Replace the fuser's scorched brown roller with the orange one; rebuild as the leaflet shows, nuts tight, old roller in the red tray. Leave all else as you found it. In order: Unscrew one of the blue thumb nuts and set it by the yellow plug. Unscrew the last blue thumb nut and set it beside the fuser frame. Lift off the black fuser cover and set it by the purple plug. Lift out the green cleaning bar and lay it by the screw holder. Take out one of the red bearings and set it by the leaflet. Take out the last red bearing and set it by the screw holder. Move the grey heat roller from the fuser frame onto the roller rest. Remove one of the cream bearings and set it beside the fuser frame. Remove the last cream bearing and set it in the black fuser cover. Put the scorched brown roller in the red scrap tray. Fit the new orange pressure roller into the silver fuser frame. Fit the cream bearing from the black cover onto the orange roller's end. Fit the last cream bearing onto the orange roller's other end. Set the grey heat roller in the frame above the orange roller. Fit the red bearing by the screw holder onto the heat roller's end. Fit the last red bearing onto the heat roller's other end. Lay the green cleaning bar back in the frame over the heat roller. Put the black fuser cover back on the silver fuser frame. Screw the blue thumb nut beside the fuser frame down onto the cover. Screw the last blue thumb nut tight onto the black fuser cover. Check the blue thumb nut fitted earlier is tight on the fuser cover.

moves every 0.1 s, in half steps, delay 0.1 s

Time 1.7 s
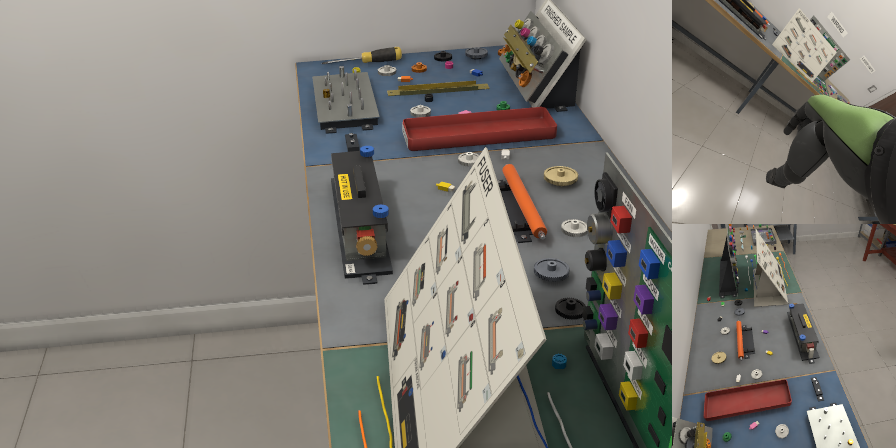C532 R295671485509599487599490493039t515509624i515583625m506544574r490540567e232576451

R487502505t500504500i500495500r500500499
Rt501519496i502480496m500500498r500500497
Rt500502500i500497500m501500500r500500499
Rt500501500m500500501r500500501
Rm500500501
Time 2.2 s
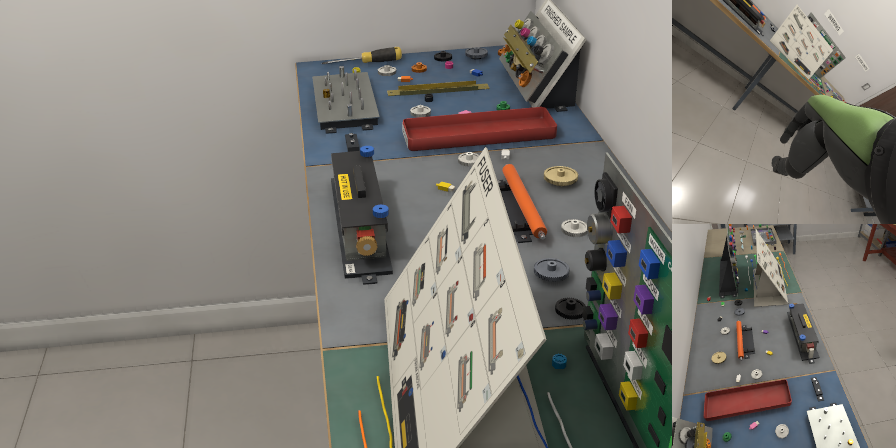C532 R292672486508598484599490490015t516525623i516567624m507543573r490540565e225582450

B502500503
B508500512
B517500525
B526501538
R508502502 B533501549
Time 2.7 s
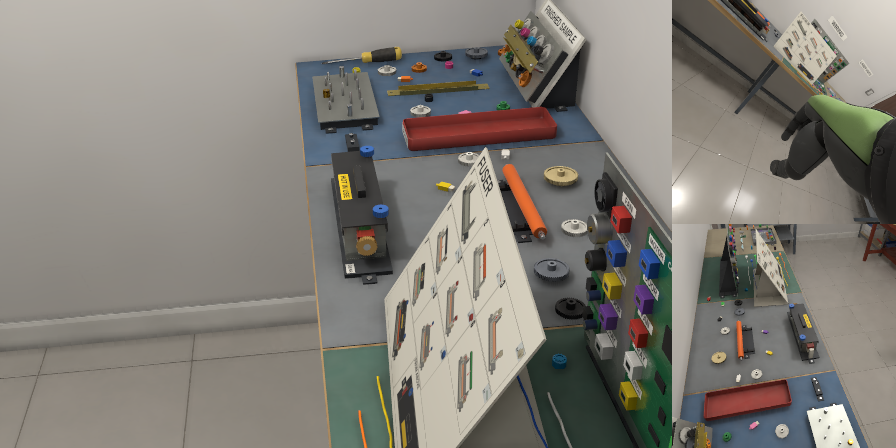C532 R301671491509598485599490495022t515521624i515572625m506544574r490540566e233582451

B539502557
R502498504 B544503565
R500498504500498500500 B548503571
R502500504 B551504574
B553504576
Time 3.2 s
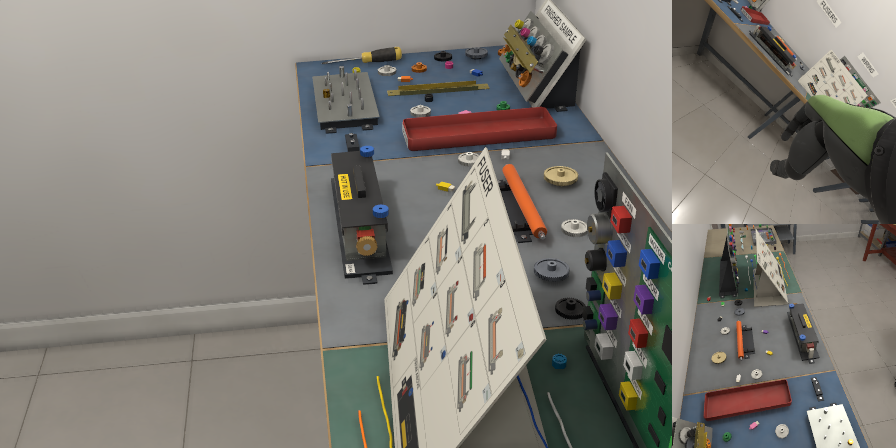C532 R342672521512598488598490519022t515521624i515572625m506544574r490540566e282582465

B552504575
B550503571
B547503568
B543503562
B537502554
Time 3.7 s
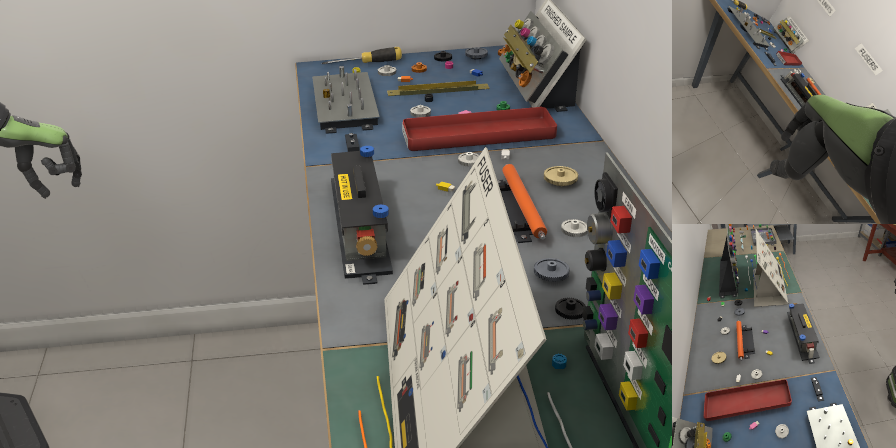C532 R379672567515598491588490546022t515521624i515572625m506544574r490540566e337582497

B530502543
B522501533
B514501520
R494498494 B507501508
R496498493500502500500 B506501502
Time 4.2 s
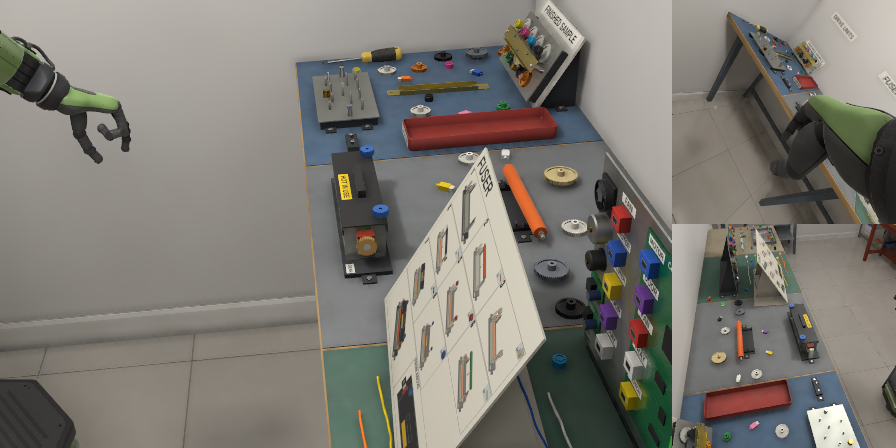C532 R391672592516598493582491557022t515521624i515572625m506544574r490540566e363582521

R498498496 B513501501
B523501500
B534501498
B543500497
B551500496
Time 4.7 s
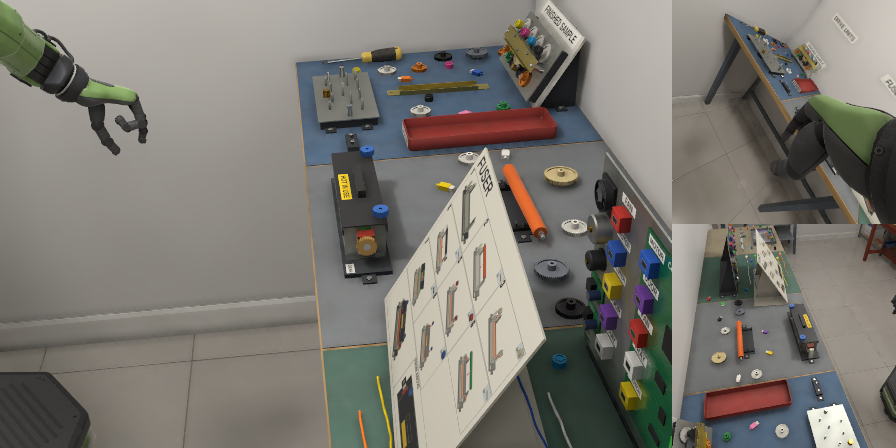C532 R399671600516598493582490557022t515521624i515572625m506544574r490540566e370582528

B557500497
B562500498
B566500498
B568500498
B568500497
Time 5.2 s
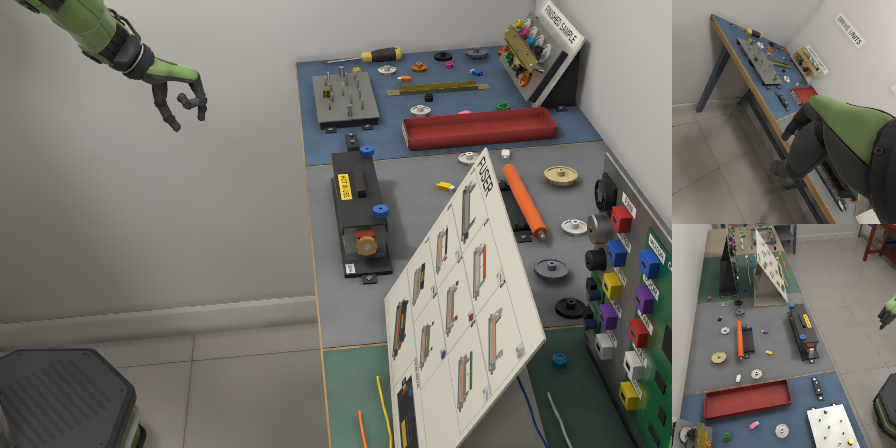C532 R424671622516598493582490556022t515521624i515572625m506544574r490540566e394582549

B566500497
B563500498
B559500498
B552500498
B545499498
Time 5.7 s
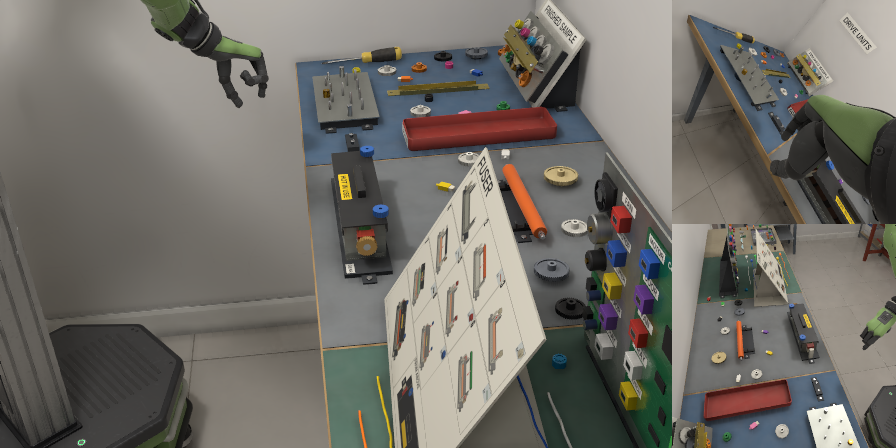C532 R450672645516598493582491556022t515521624i515572625m506544574r490540566e420581572

B536499499
B527500500
B517500501
hold
hold
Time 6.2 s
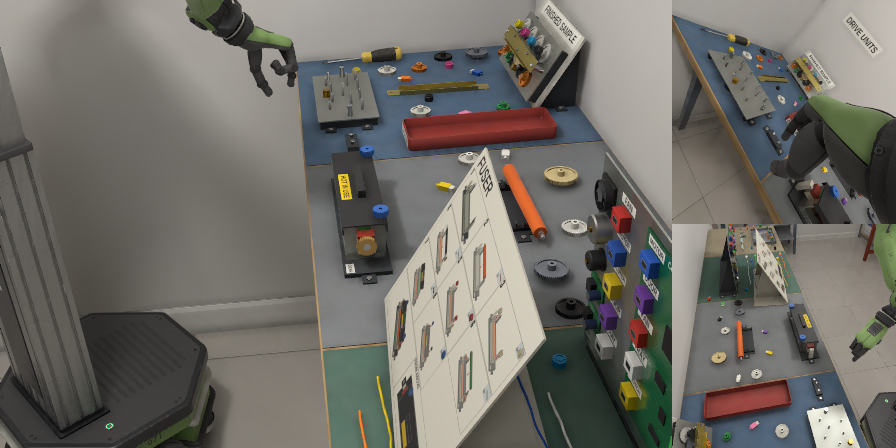C532 R462672654516599493582491556022t515521624i515572625m506544574r490540566e433581584

hold
hold
hold
hold
hold
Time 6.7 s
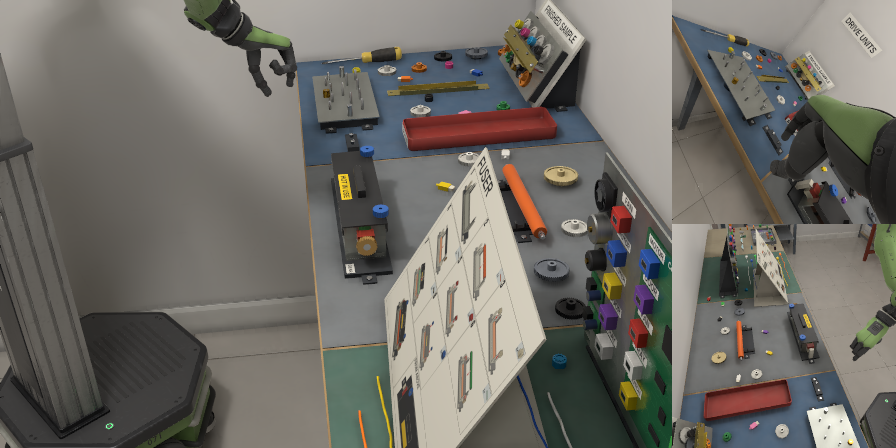C532 R461672654516598493582491556022t515521624i515572625m506544574r490540566e433582584

hold
hold
R500500500 B503500497
B511500488
B522499474
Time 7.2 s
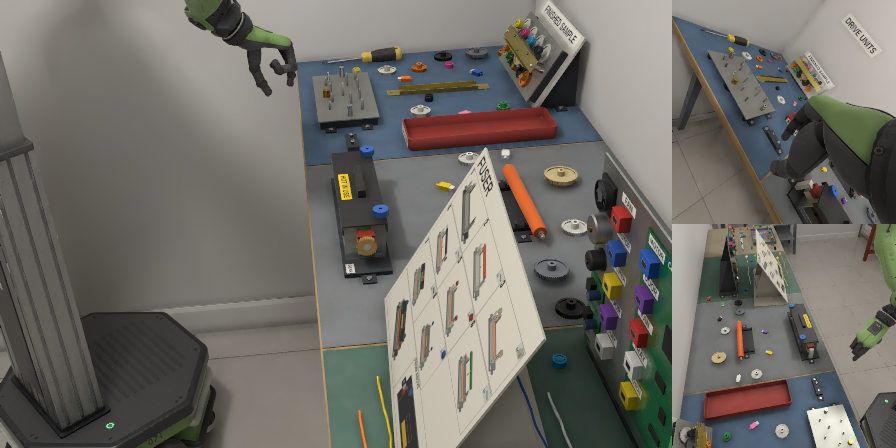C532 R462671654516598493583490556022t515521624i515572625m506544574r490540566e434581584

B534499460
B545498449
B553497440
R503502501 B559496433
B564496429
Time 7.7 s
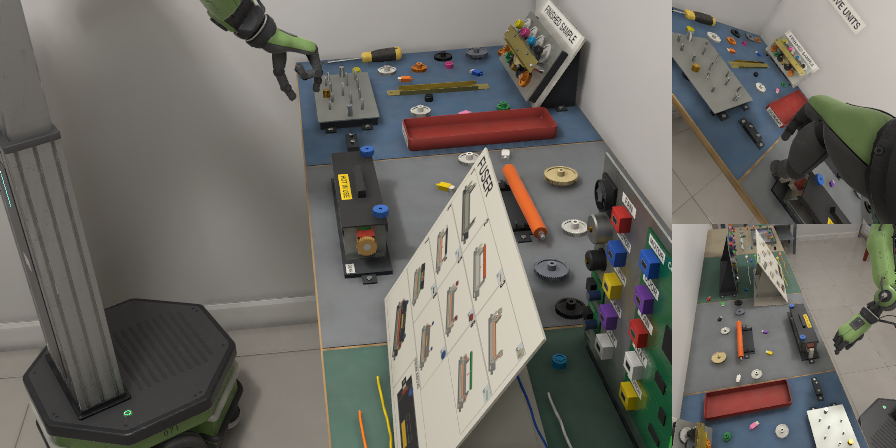C532 R476671645515598490591490540022t515521624i515572625m506544574r490540566e436582581

B566495427
B565495428
B562496432
B557496438
B550497445
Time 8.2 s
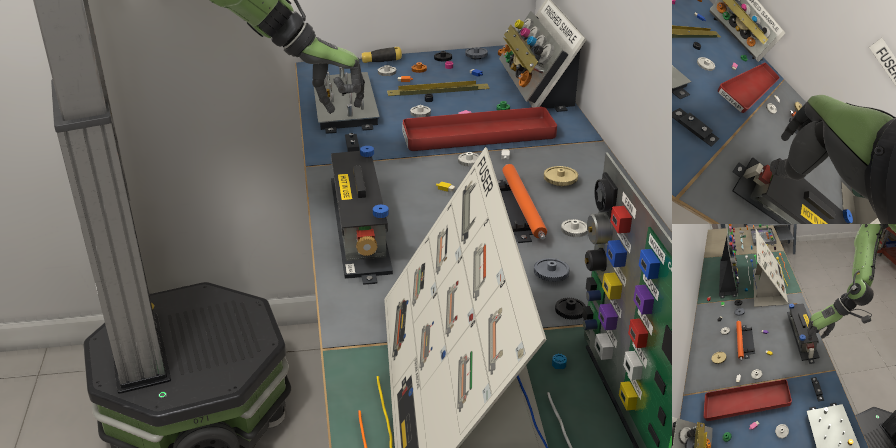C532 R495672626511598487599491514022t515521624i515572625m506544574r490540566e439582575

B541498456
B530498468
B519499478
B508499492
R496496502
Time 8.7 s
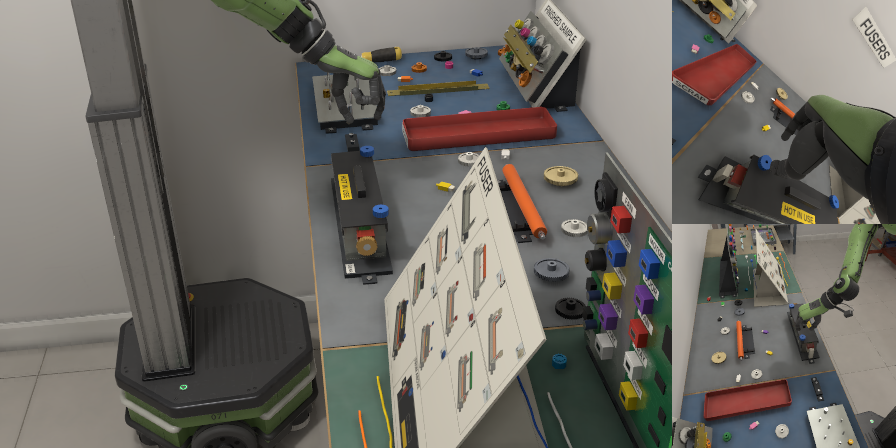C532 R503672615509598485600491501022t515521624i515572625m506544574r490540566e440582572

hold
hold
hold
hold
R504524491508496507500 B500500500
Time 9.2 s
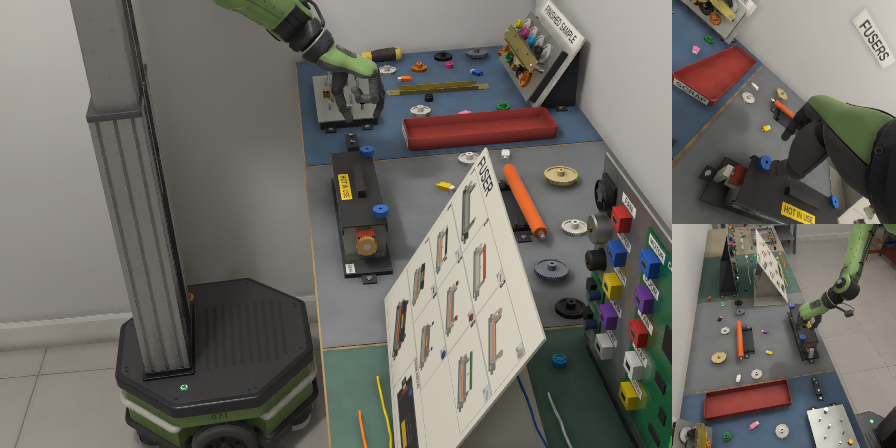C532 R502671615509598485600491501022t515521624i515572625m506544574r490540566e440581572

R504546482517492511500
R506548481521490514500
R504538482521490514500
R503522489514494508500
hold
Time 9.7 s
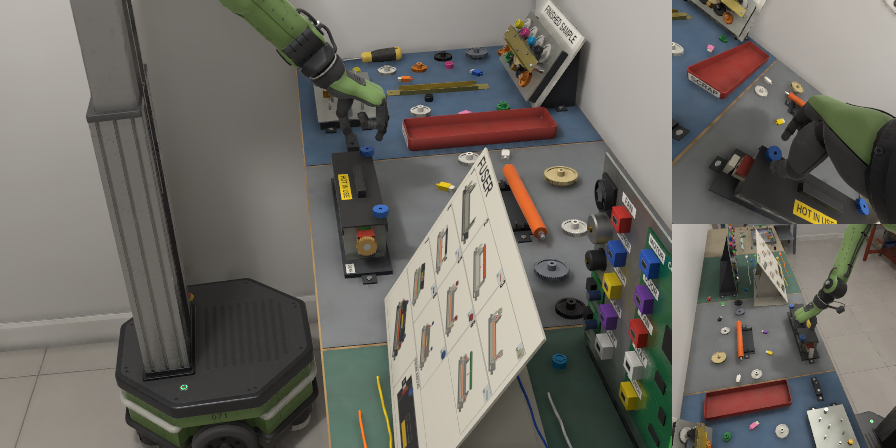C532 R503682611500600501600500508022t515521624i515572625m506544574r490540566e444579573

hold
R498498501500500500500
R500502500
R502510499e503506501
R500522500e503518501
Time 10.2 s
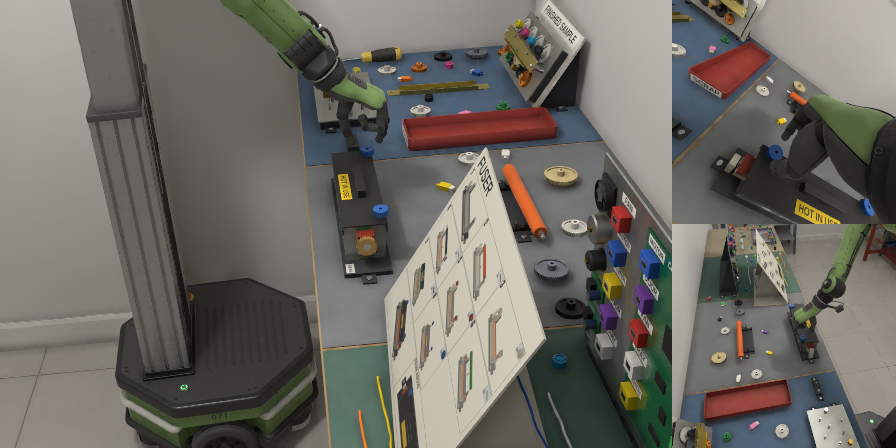C532 R503682612499600502600501508022t515521624i515572625m506544574r490540566e444579573

R501526502e503526501
R501520502e503520501
hold
hold
hold
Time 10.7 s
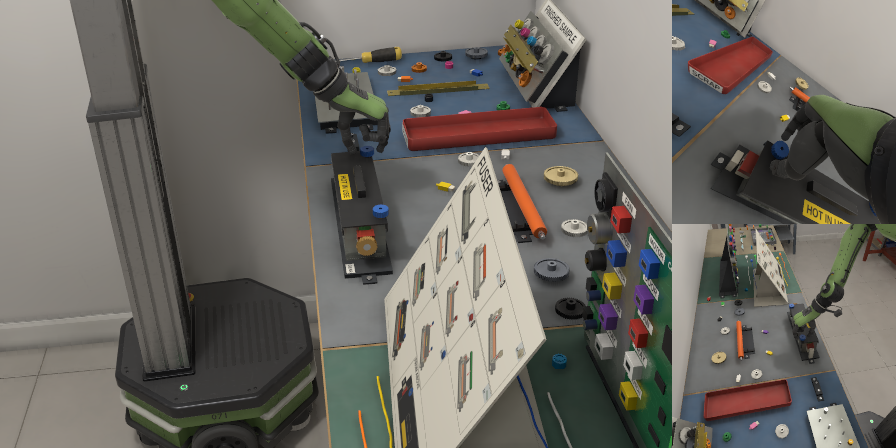C532 R503687612499600502600501508022t515521624i515572625m506544574r490540566e445583573

hold
R497500499
R496500502498500501500
hold
hold
R500500500
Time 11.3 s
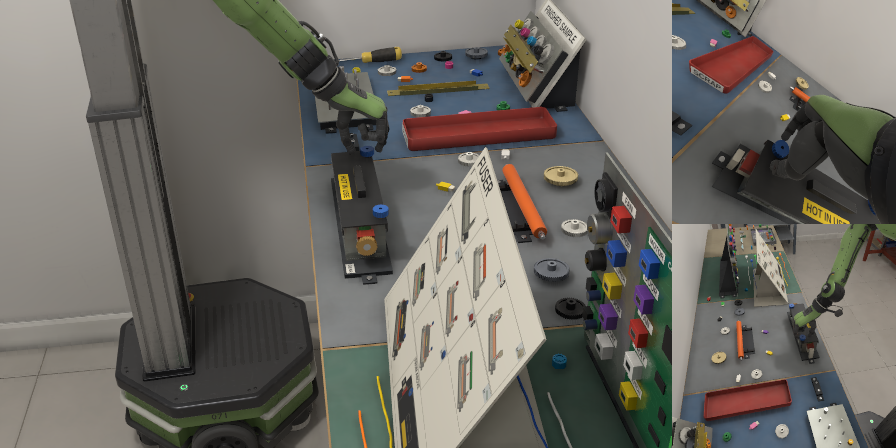C532 R503687612499600502600501508022t515521624i515572625m506544574r490540566e445583573

hold
Rt500504500i500496500
Rt500505500
Ri500495500
Rt500504500i500495500
Rt500503500i499500500
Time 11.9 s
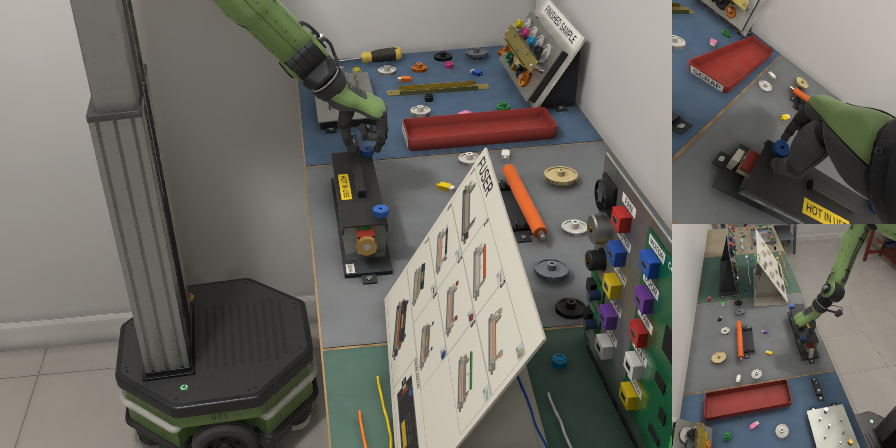C532 R503687612499600501600501508016t515525624i515569625m506543574r490540566e445583573

Ri500501500
Rt500503501
hold
Rt500504500
Rt500506500
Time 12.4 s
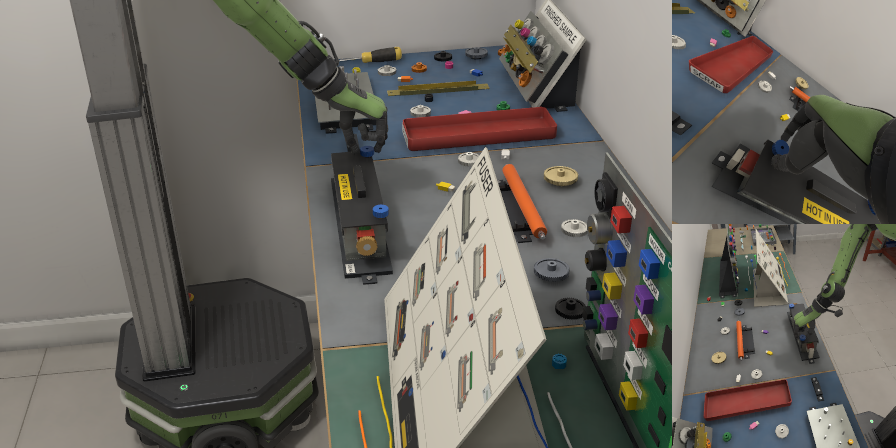C532 R503687612499600501600501508012t515529625i515569626m506544574r490540566e445583573

hold
Rt500502499i500496499
Rt500507497i500491498m500500498r500500498
Rt501512495i502486496m500500497r500500497
Rt501514495i502485496m500500497
Rm500500497r500500497
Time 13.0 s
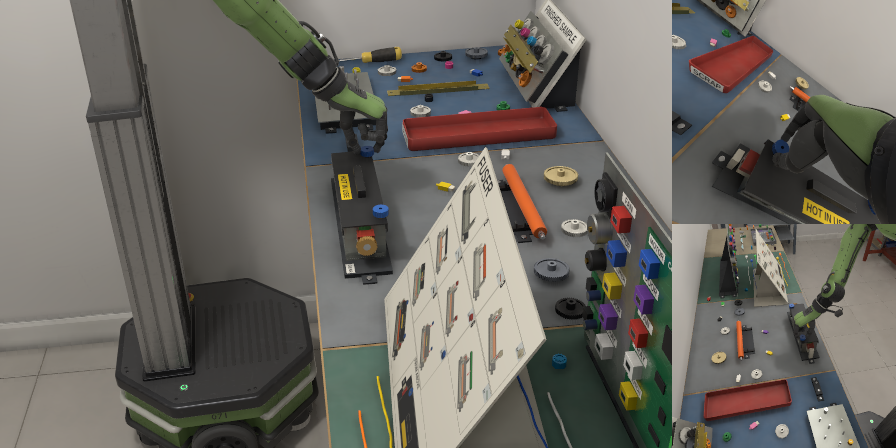C532 R502687612499600502600501508008t515532624i515568625m506544573r490540565e445583573

Rm500500497r500500497
Rm500500497
Rm500500497r500500497
hold
Rm500500497r500501497
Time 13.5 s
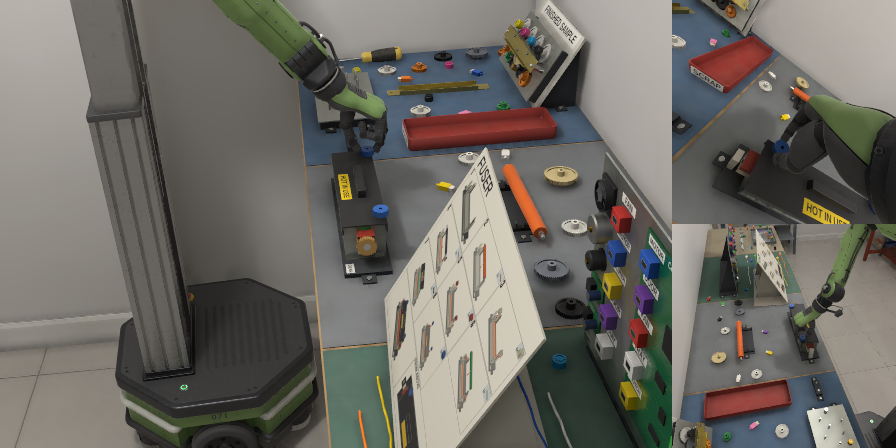C532 R502687612499600502600501508008t516533624i515567625m506544568r490540561e445583573

hold
Rm500500497r500501498
hold
Rm500501498r500501498
hold
hold
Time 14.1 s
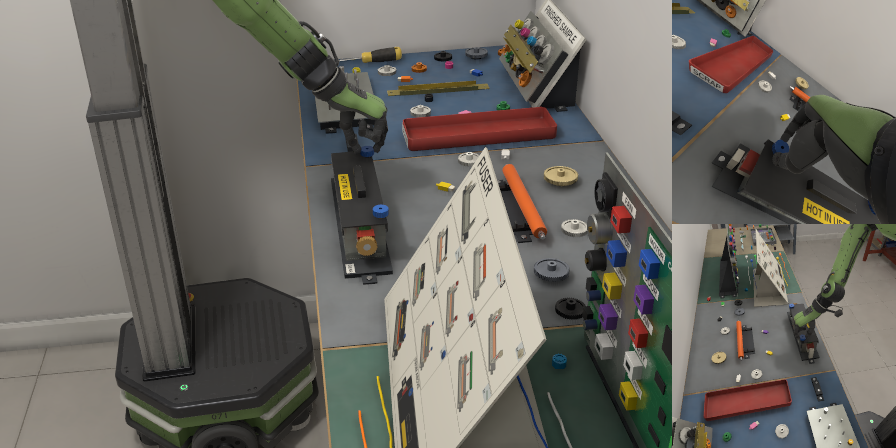C532 R502687612499600502600501508008t516533624i515567625m506544563r490542556e445583573

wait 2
Rt501507498i501493498m500500501r500500501
Rt500496500i500504500m500500502r500499502
Rt500495500i500505500m500500503r500499503
Ri499504500m500500503
Rt501498500r500500502
Rm500500502r500500502
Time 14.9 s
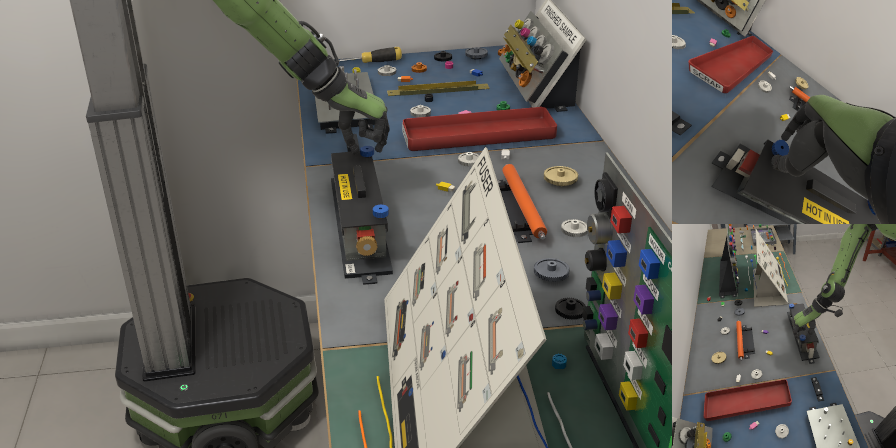C532 R503687612499600501600501508015t516528624i515572625m506545566r490541559e445583573

Rt502501500i500499500
Rt501507499i500493499m500500502
Rt501515497i502485498r500500501
Rt500519495i502481496
Rt497516496i503483496m500500501
Rt496515495
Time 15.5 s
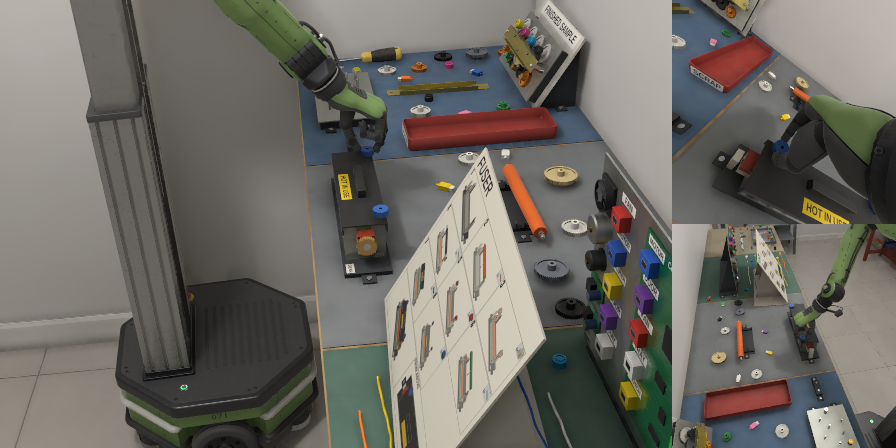C532 R502687612499600502600501508008t517533624i515567625m506544569r490541561e445583573

Rt496516495i504483495r500500501
Rt497517495i504483495
Rt497518495i504482495
Rt498519495i504482495
Rt500520496i503482495m500500501
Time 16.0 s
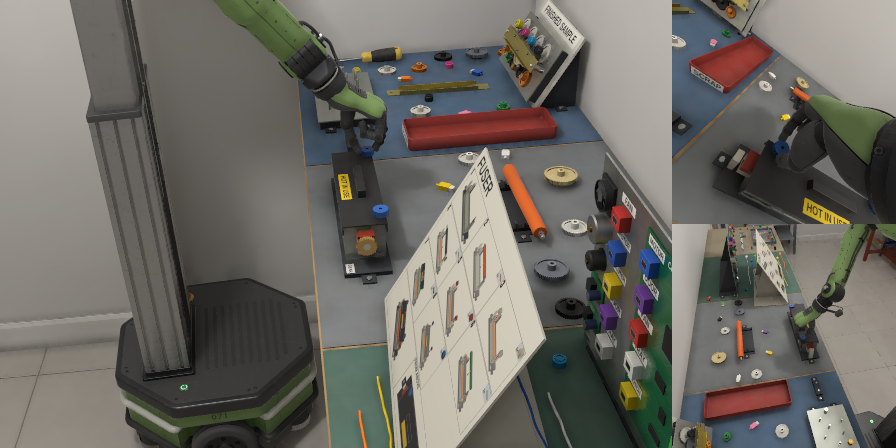C532 R502686612499600502600501508007t510533624i520566625m506544569r490541562e445583573

Rt502520496i502482495
Rt504520496i499483495
Rt497502500i503499500
Rt496499500i504503500
Rt497498500
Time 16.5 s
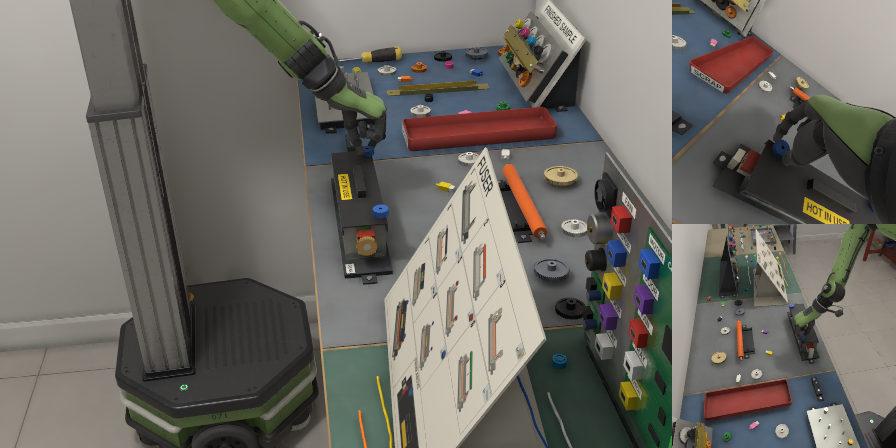C532 R502686612499600501600501508001t501537624i528561625m506544570r490541562e445583573

Rt501496500i500506500
Rt508493500i492507500
Rt515492500i486507500
Rt515494500i486505500
Rt510501499i491498499
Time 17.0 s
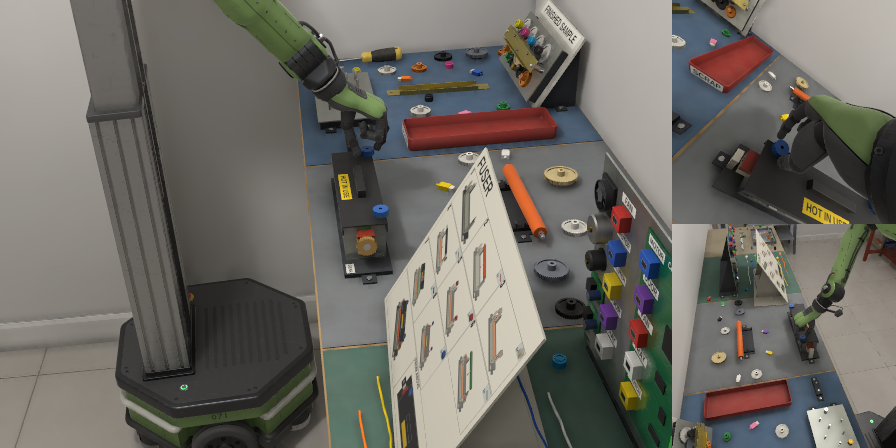C532 R502687612499600501600501508014t513529624i518571625m506544570r490541562e445583573

Rt505510497i498489498
Rt502517495i502482496
Rt497516495i503483496
Rt497516496
Ri503484496
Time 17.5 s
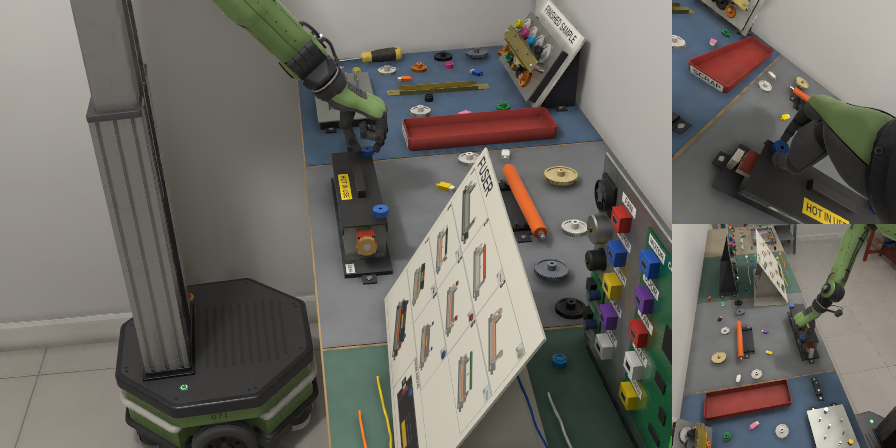C532 R503687612499600502600501508008t516533623i516567625m507544570r490541562e445583573

Rt498517495i504483495
Rt498518495i504483495
Rt498519495i504482495
Rt500520496i503482495
Rt501520496i501482495
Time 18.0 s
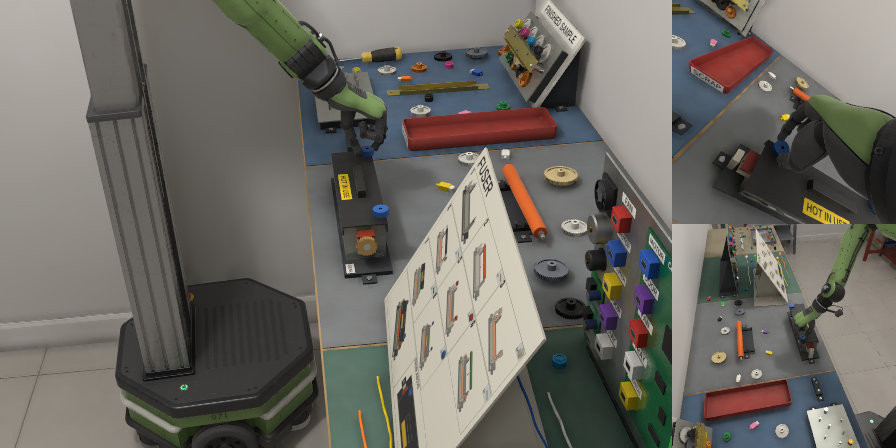C532 R502686612499600502600501508006t508534624i522565625m507544570r490541562e445583573

Rt504520496i499483495
Rt497503500i503498500
Rt496500500i504501500
Rt496498500i505503500
Rt499497500i502504500
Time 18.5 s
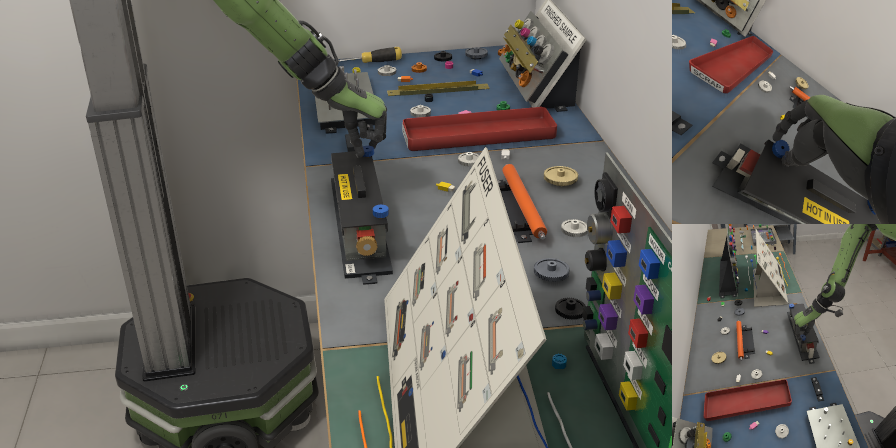C532 R502686612499600501600501508002t500537624i529562625m507544570r490541562e445583573

Rt505494500i495507500
Rt513492500i488508500
Rt516493500i484506500
Rt513498499i489501499
Rt506507498i495492499
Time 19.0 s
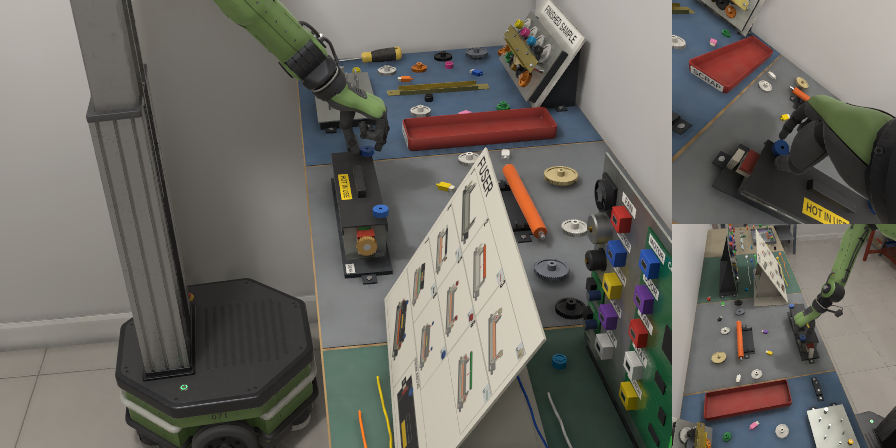C532 R502687612499600501600501508015t513529624i518572625m507544570r490541562e445583573

Rt503515496i501484497
Rt501518495i502482496
Rt497516496i503483496
hold
Rt496516495i504483495
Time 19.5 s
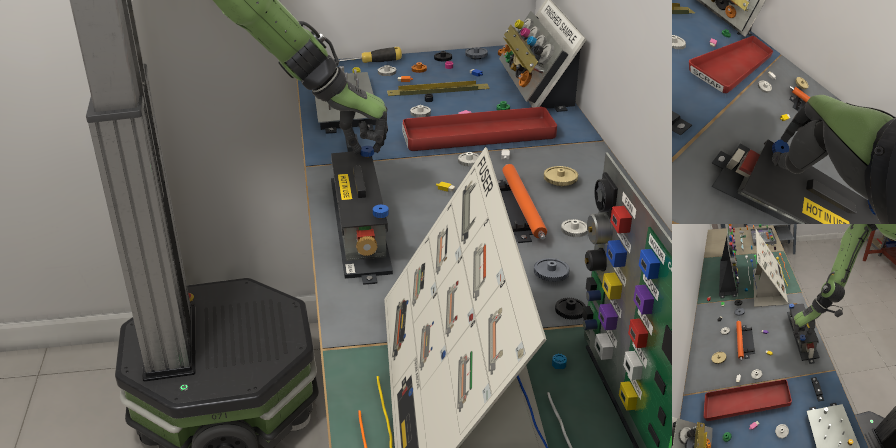C532 R502687612499600502600501508008t516533624i515567625m507544570r490541562e445583573

Rt497517495i504483495
Rt498519495i504482495
Rt499520495i503482494
Rt501520495i503482494
Rt503520496
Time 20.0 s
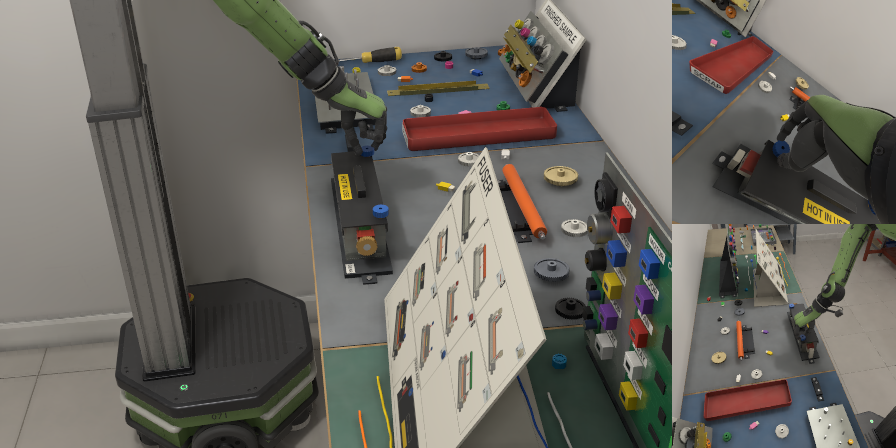C532 R502686612499600502600501508005t507535624i523565625m507544570r490541562e445583573

Rt505519496i499483495
Rt497501500i503500500
Rt495498500i504502500
Ri503504500
Rt502495500i498506500
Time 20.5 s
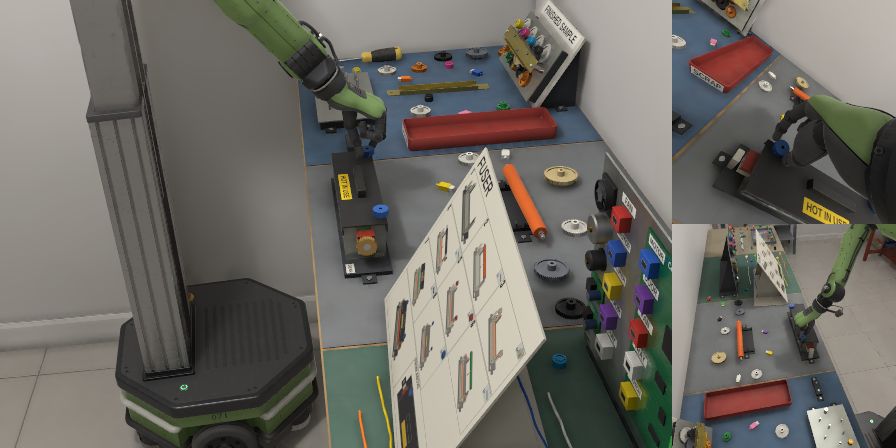C532 R502687612499600501600501508002t500536624i530563625m507544570r490541562e445583573

Rt510493500i491508500
Rt516492500i485507500
Rt515496499i487503500
Rt509503499i493496500
Rt504512497i499487498
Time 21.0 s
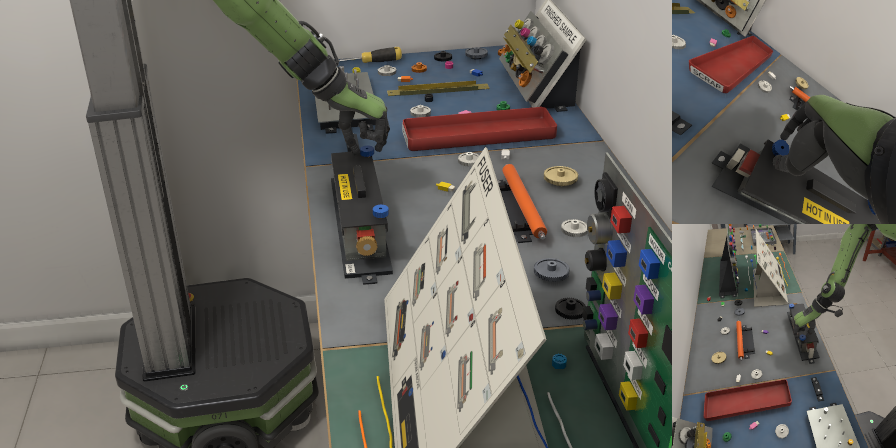C532 R502687612499600501600501508014t515529624i516571625m507544570r490541562e445583573

Rt501517496i502482496
Rt497516496i502483496
Ri503484496
Rt497516495i504483495
Rt497517495
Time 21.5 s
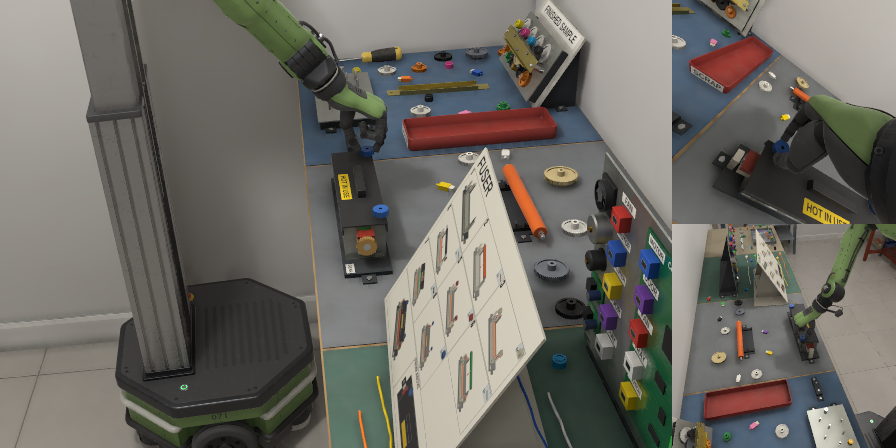C532 R502686612499600502600501508008t514533624i517567625m507544570r490541562e445583573

Rt498518495i504483495
Rt498519495i503482495
Rt500520495i503482494
Rt502520496i501482495
Rt504520496
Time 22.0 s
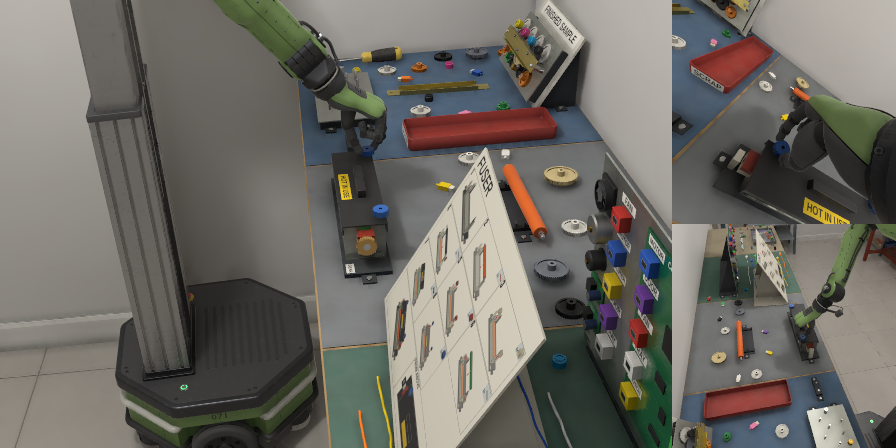C532 R502686612499600502600501508004t506535624i525564625m507544570r490541562e445583573

Rt497503500i503498500
Rt496500500i504502500
Rt496498500i505503500
Rt500496500i501505500
Rt507493500i494507500
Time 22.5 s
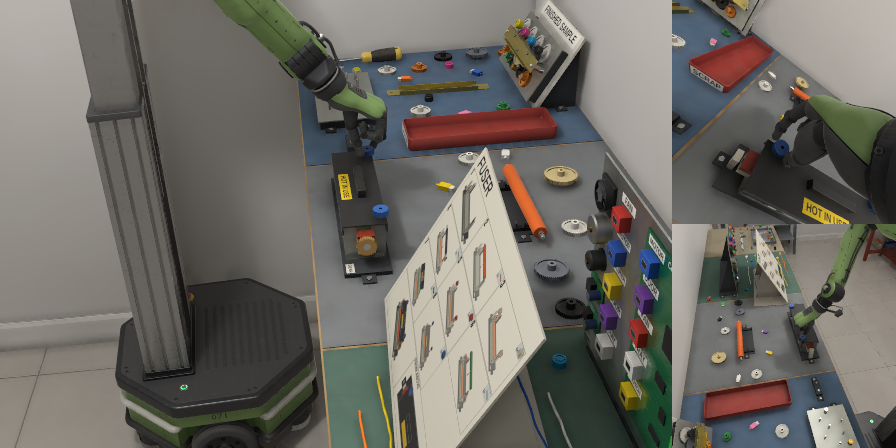C532 R503687612499600501600501508003t499536624i531564625m507544570r490541562e445583573

Rt514492500i487507500
Rt516494500i485505500
Rt511500499i490500499
Rt505509497i496491498
Rt502516496i501483497
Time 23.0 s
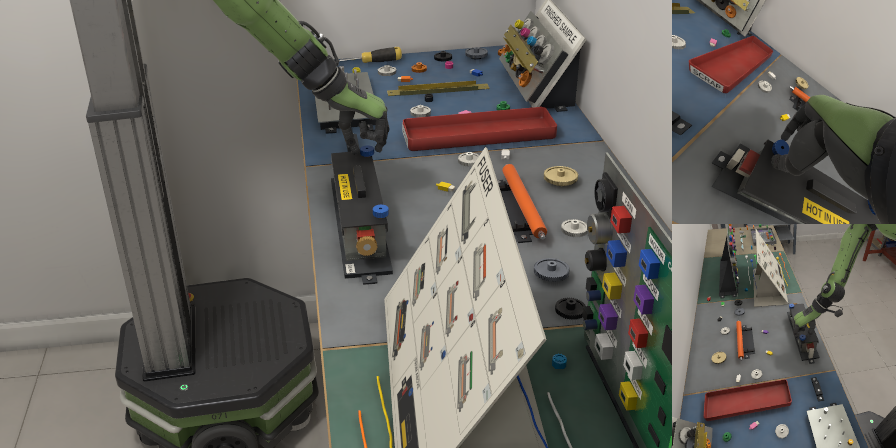C532 R503687612499600501600501508011t517531623i515569625m507544570r490541562e445583573

Rt501518495i502482496
Rt497516496
Ri503484495
Rt496517495i504483495
Rt497518495i505483495
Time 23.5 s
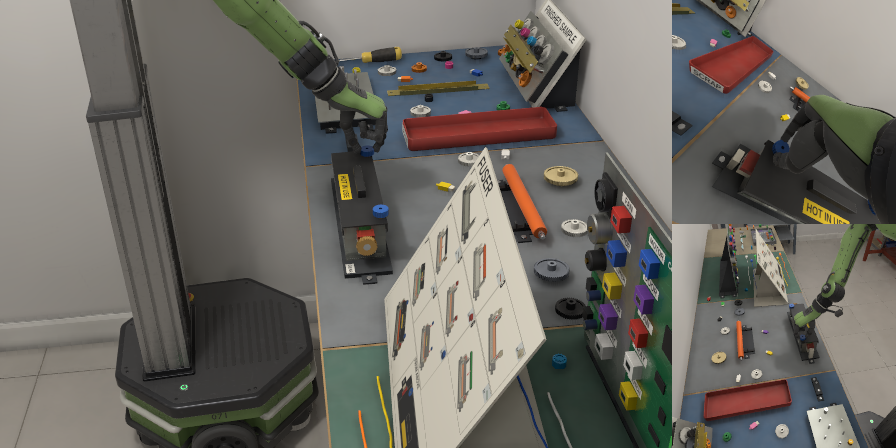C532 R502686612499600502600501508008t514533624i516567625m507544570r490541562e445583573

Rt498519495i505483495
Rt499520495i504482495
Ri502482495
Rt503520496i500482495
hold
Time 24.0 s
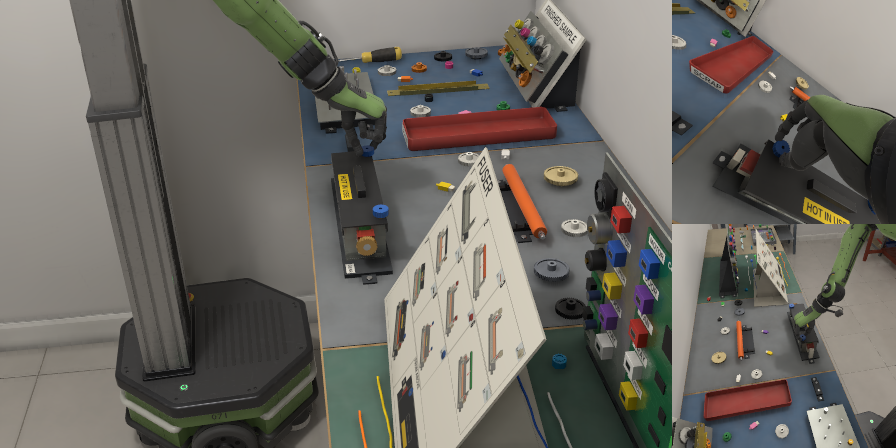C532 R502686612499600502600501508002t505536624i526563625m507544570r490541562e445583573

Rt496501500i503501500
Rt496498500i504504500
Rt498496500i503505500
Rt504494500i497507500
Rt511492500i489508500
